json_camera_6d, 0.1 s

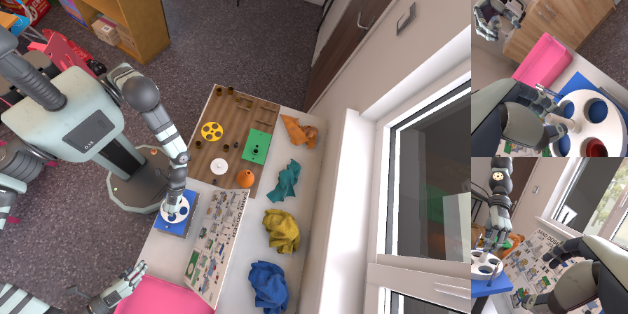R -333 369 711, 20 -29 93, 86 -40 -31, 50, tips 13 8 105, 20 71 105, 5 71 105, -8 34 55. L -255 203 864, -10 39 92, 24 -88 40, 7, tips 12 -28 104, 19 -47 105, 4 -47 105, -8 -36 47. Base. Camera 1829, 10 -35 -93
{"right": {"position": [-0.333, 0.369, 0.711], "rotation": [-0.468, -0.867, -0.172, 0.860, -0.403, -0.312], "gripper": 0.050, "thumb": [0.013, 0.008, 0.105], "index": [0.020, 0.071, 0.105], "middle": [0.005, 0.071, 0.105], "ring": [-0.008, 0.034, 0.055]}, "left": {"position": [-0.255, 0.203, 0.864], "rotation": [-0.966, -0.257, 0.006, 0.237, -0.884, 0.402], "gripper": 0.007, "thumb": [0.012, -0.028, 0.104], "index": [0.019, -0.047, 0.105], "middle": [0.004, -0.047, 0.105], "ring": [-0.008, -0.036, 0.047]}, "base": [0.000, 0.000, 0.000]}

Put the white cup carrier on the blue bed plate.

{"right": {"position": [-0.334, 0.369, 0.711], "rotation": [-0.468, -0.867, -0.172, 0.861, -0.403, -0.311], "gripper": 0.050, "thumb": [0.013, 0.008, 0.105], "index": [0.020, 0.071, 0.105], "middle": [0.005, 0.071, 0.105], "ring": [-0.008, 0.034, 0.055]}, "left": {"position": [-0.255, 0.203, 0.864], "rotation": [-0.967, -0.256, 0.006, 0.237, -0.884, 0.402], "gripper": 0.010, "thumb": [0.012, -0.026, 0.104], "index": [0.020, -0.049, 0.106], "middle": [0.004, -0.048, 0.105], "ring": [-0.008, -0.036, 0.047]}, "base": [0.000, 0.000, 0.000]}
